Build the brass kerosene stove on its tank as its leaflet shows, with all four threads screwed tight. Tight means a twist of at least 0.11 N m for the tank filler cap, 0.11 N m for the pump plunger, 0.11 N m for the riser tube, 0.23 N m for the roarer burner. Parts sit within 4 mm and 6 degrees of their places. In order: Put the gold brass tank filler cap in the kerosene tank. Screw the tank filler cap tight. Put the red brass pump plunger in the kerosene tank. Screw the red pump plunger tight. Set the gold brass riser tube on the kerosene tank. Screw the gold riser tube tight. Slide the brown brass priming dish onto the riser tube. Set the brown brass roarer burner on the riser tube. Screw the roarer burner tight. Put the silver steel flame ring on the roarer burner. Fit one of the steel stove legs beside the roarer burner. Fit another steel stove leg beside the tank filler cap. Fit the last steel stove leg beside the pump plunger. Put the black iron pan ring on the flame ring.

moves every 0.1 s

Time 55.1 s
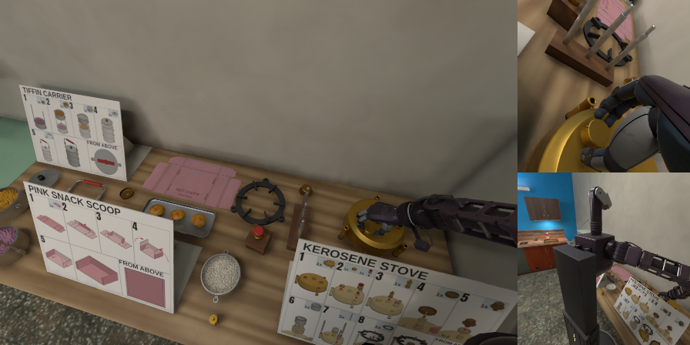C552 R581664328500600501411500545033t513517604i520562605m505562605r492533554l482533547e606570275

R499500500500442500500r499500501l500500501
R499500500499441500500r499500502l500500502
R499499500500441499500
R498499499500442499500
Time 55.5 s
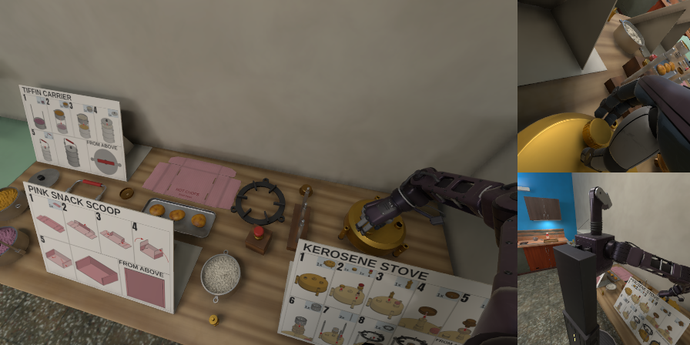C552 R581664328500600501406500465034t513517604i520563605m506563605r491533556l482533549e596577287

R498499499499450500500t500505500i500496500m500495500
R498499499499465500500
Ri500496500m500495500
R499500499500502499500t499504500i500496500m500495500
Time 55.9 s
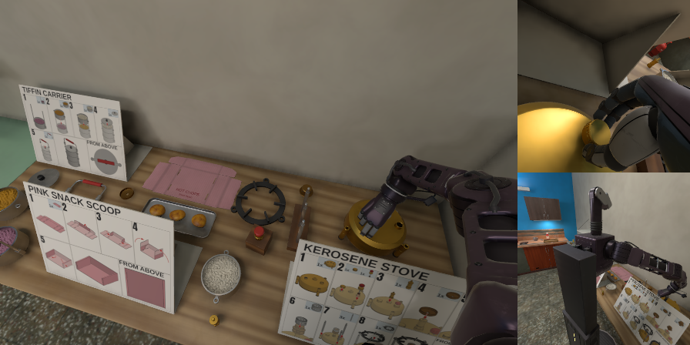C552 R581664328499600500428499431025t513521604i520559605m505558606r491533556l482533550e586580295

R499500499500522499500t499504500i500496500m500500499
R499500499500542499500t499500500i500498500m500499499
R500499499500554500500t501505499i499499500m500496499r500501499
R500499499500558500500t503511497i499496499m500493498r500500498l501500498e535484466
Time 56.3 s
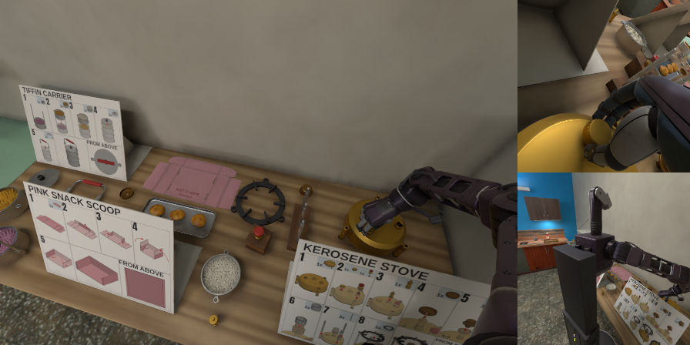C552 R581664328500600500401500484023t512522605i520558605m506557605r491534555l482533549e595578288

R499499499501558500500t503515495i499494498m499492497r500500497
R499499499501559500500t503514496i499493498m499492497
R499498499501559500500t502515496i499492498m499492498r500500498l501500498
R499498499500558500500r500500498
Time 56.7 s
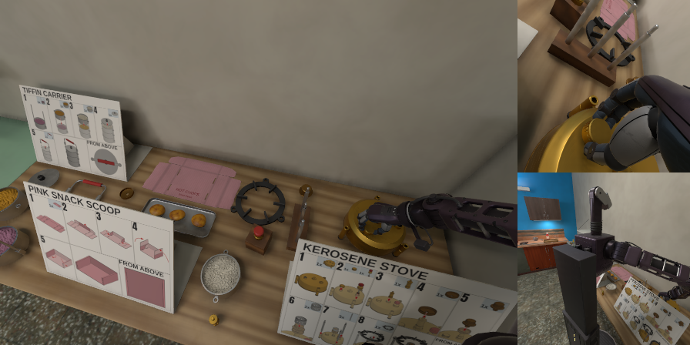C552 R581664328501600500421501561021t513523604i520557605m505556605r491533552l483533547e606571275

R498498500501559501500r500500498l500500498
R497498501501559501500r500500498l500500498
R498498500501551500500t501508498i499497499m500497499r500500499l500500499e500495502
R499498500500535499500t500501500i500501500m500501500r500500501l500500501
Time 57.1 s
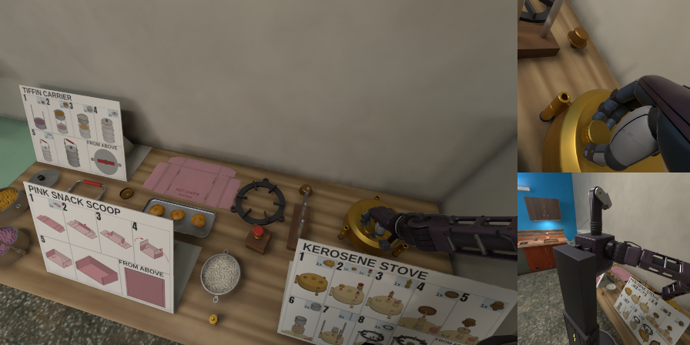C552 R581664328500600500484500599022t512522605i520557605m505556605r492533551l482533545e608566273

R499499499t501499500i500504500m500503500
R499499500500497500500t501497500i500505500m500505500
R499499500500477500500t501495499i500506500m500506499r500500501l501500501
R499499501500458500500i500503500m500504500r500500502l500500501
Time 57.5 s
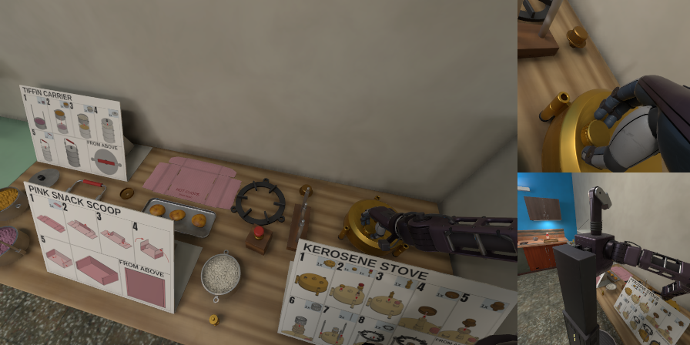C552 R581664328500600500471500596032t513518604i520562605m505561605r492533552l482533547e609567273

R499500500500447500500t500497500r500501503l500500501
R499500499500443500500l500500501
R500500499500442500500l500500501
R499499499500441500500r500500501l500500501
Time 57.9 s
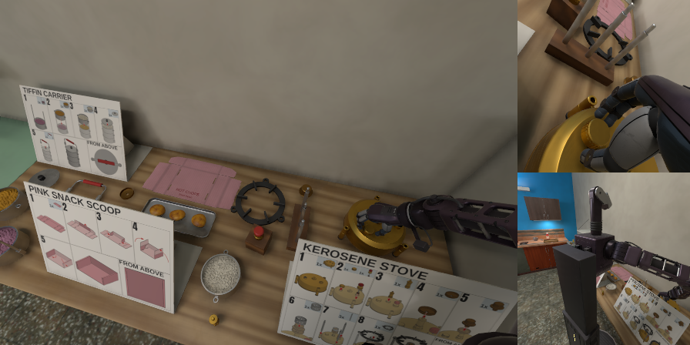C552 R581664328500600501411500545035t513515604i520563605m505562605r492534555l482533548e606571275

R498499499500441500500l500500501
R498500500500442500500l500500501
R498500500499442500500l501500501e463515540
R498499500499442499500l501500501
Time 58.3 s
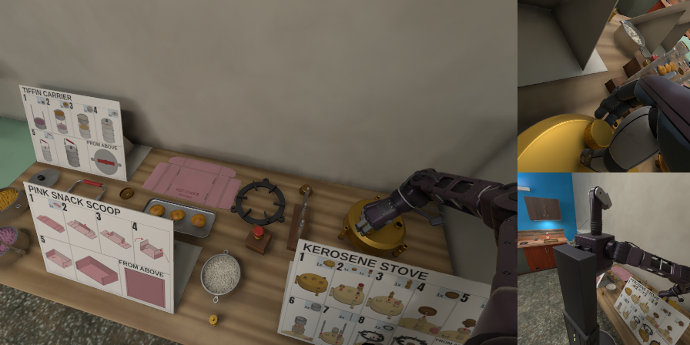C552 R581664327500600500406500465035t513515605i520563605m505562605r492534555l482533549e595577288

R498498501500450499500t500505500i500496500m501495500
R498499500500465500500l500500501
R499499499500480500500t500505500i500496500m500495500
Rt500504500i500496500m500495500
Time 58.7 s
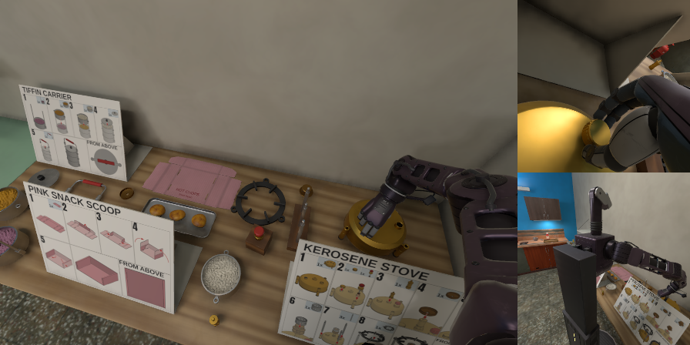C552 R581664328499600500430500428025t513520605i520559605m505558606r492534555l482533550e586580296

R499500499500498499500t500504500i500496500m500500499
Rt500502500i500498500m500499499
Rt500505499m500496499r500500499l500500499
Rt500510497i499497499m500493498r500500497l500500498
Ri499496499l501500498
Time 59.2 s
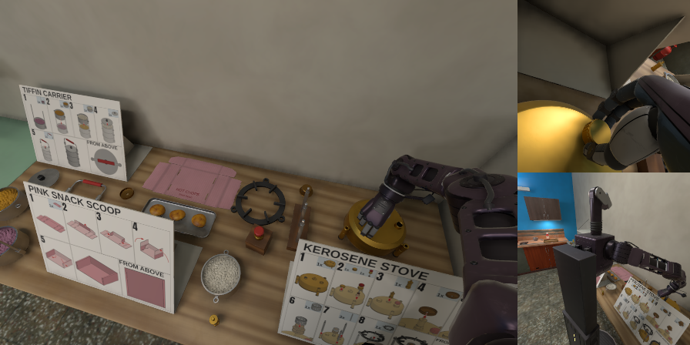C552 R581664328500600500431500428022t513523604i520557605m505557605r492534554l482533549e585580296

Rt501510497i499495499m500493498l501500498
R500499498r500500498l501501498
Rr500500498
Rr500500498l500500498
Rt501512497i499495499r500500498l500500498
R499500499500501500500t501510498r500500498
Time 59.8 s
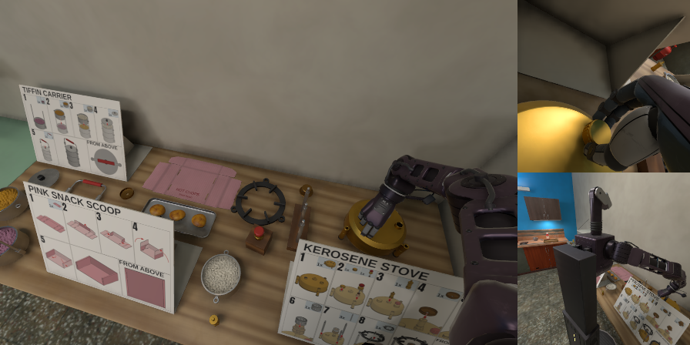C552 R581664327500600500431500428021t513523604i520557605m506556605r492534551l482533546e585580296

R499500499500507500500t501511498r500500498l500500498
R499499499500517500500t501510498r500501498l500501498
R500500499500533500500
R500500499500548500500t502512497
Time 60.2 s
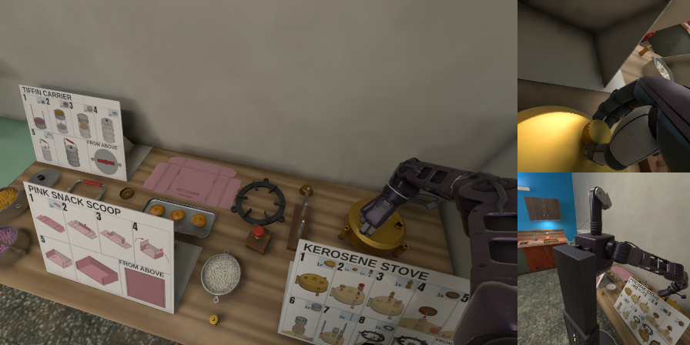C552 R581664328500600500415500447021t513522604i520556605m506556605r492534548l482534543e590579293

R500499499500557500500t502513496i499494498m499492497r500501499l500501499
R499499499500559500500t502515495e535483464
R499499499500559500500t502515496i499493498
R499499499501559500500t501514496r499501499
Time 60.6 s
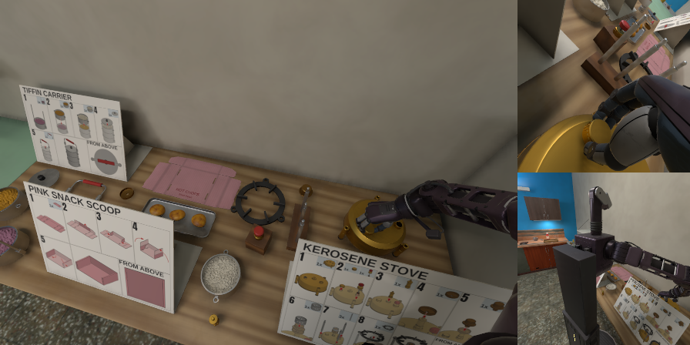C552 R581664328500600499403500524021t513523604i520557605m505556605r492535547l482535543e603573280

R499499499501559500500
R499499500500559500500
R499499501500559500500
R499499500501556500500t501511497i499495499m500494498
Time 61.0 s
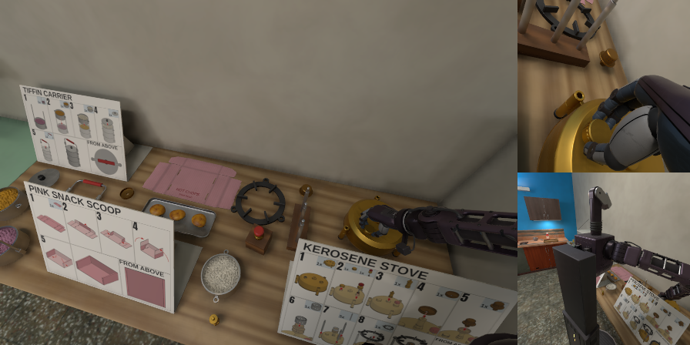C552 R581664328500600500453500588021t513523604i520556605m505556605r491536547l482535542e608567273

R499499500500542500500t500504500i500498500m500498500
R500499499500525499500t500499500i500501500m500501500
R500499500500505499500t500497500i500503500m500503500
R500500500500488500500t500496500i500505500m500505500
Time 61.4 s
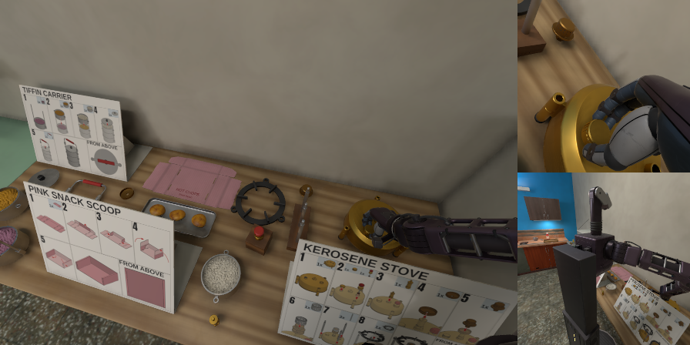C552 R581664327500600500491500600025t513521605i520558605m505557605r491536547l482535542e608567273

R499500501500467500500t500495500i500506500m500506500r500499503l500499503
R498499500501451500500i500503500m500504500l500499502
R499499499500443500500r500498506l501498505
R500500498500441500500r500499503l500499502
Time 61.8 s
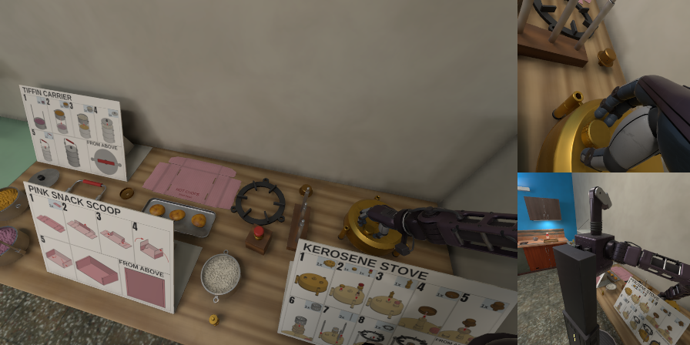C552 R581664328500600500437500578034t513516605i520563605m505563605r491534550l482534545e608568272

R499499499500441500500m501500500l501498503
R499499500500442500500r500500502l501499502
R499499500500442500500l501499502
R498500500500442500500e466515539
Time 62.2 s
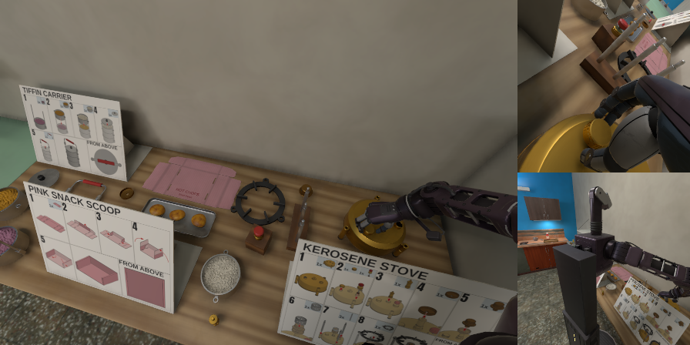C552 R581664327500600501400500506034t513516605i520563605m506563605r491534553l482532548e601575281

R498500500500441499500r500500502l500500501
R498499501500444499500t500505500i500495500m500495500l500501501
R498499500499458499500
R499499500499474499500t500505500i500495500m500495500
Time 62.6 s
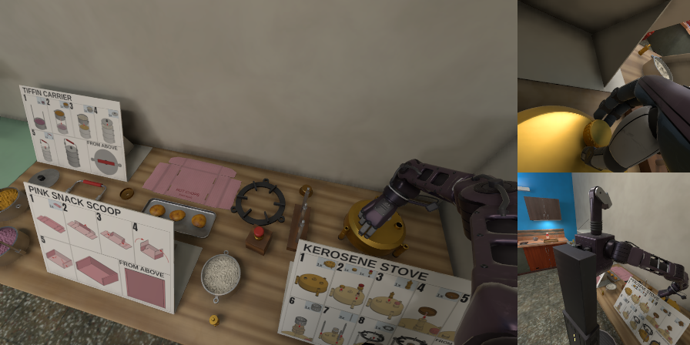C552 R581665327499600500422500437028t513519605i520559605m506559605r491534555l482533550e587580294

R499499499500494499500t500505500i500495500m500495500
R499499499500512500500t500501500i499500500m500499500
R500499499500533500500t500505499i499498500m500497499r500500499
R499500499500548500500t501510497i499496498m499495497r500500497l500500498
